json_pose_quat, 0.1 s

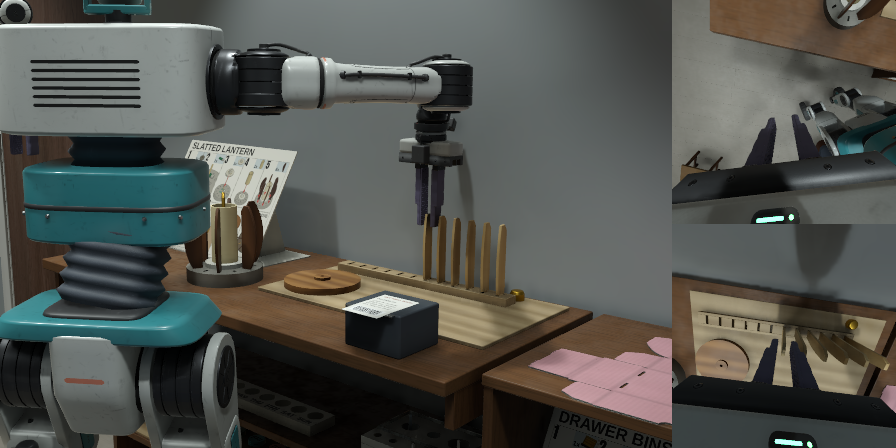R 479 -490 153, 0 0 -100, -56 -83 0, 22. L 300 300 308, 0 0 -100, -25 -97 0, 30. Base. Camera -1257 -539 482, 97 14 -19, 14 -99 0
{"right": {"position": [0.479, -0.490, 0.153], "rotation": [0.001, -0.956, 0.294, 0.001], "gripper": 0.022}, "left": {"position": [0.300, 0.300, 0.308], "rotation": [0.000, 0.992, -0.129, 0.001], "gripper": 0.030}, "base": [0.000, 0.000, 0.000]}

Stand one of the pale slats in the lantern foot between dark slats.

{"right": {"position": [0.479, -0.490, 0.138], "rotation": [-0.001, -0.956, 0.293, 0.000]}, "left": {"position": [0.299, 0.299, 0.309]}}
